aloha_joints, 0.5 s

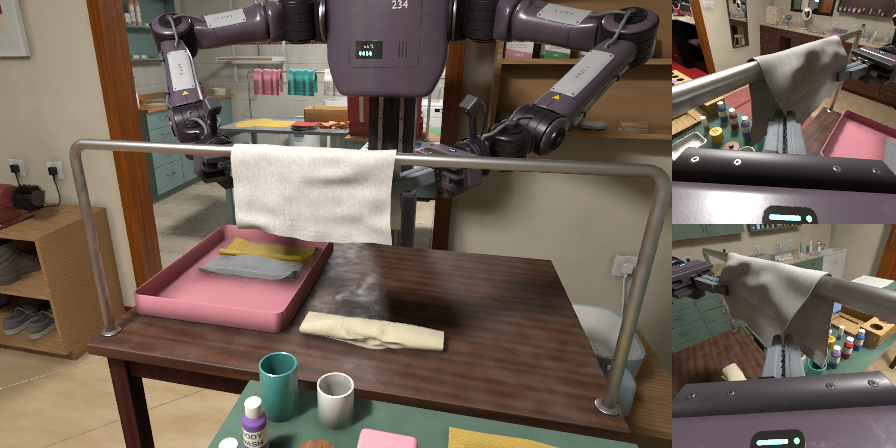R joints 76 62 -113 97 17 19 74, 590 -137 309, 55 81 -22, 83 -56 0, 2. L joints 73 58 -108 99 14 13 72, 591 86 320, 54 -81 -22, -83 -56 0, 2. Torso joints 891. Base. Camera 1268 158 510, -91 -22 -35, -23 97 0
[1.278, 1.009, -1.881, 1.726, 0.246, 0.235, 1.264, 0.02, 1.327, 1.082, -1.978, 1.687, 0.302, 0.340, 1.284, 0.02, 0.891, 0.000, 0.000, 0.000]

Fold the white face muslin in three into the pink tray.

[1.410, 1.213, -1.867, 2.045, 0.074, 0.136, 1.261, 0.03, 1.523, 1.325, -2.014, 1.994, 0.111, 0.304, 1.260, 0.00, 0.890, 0.000, 0.000, 0.000]
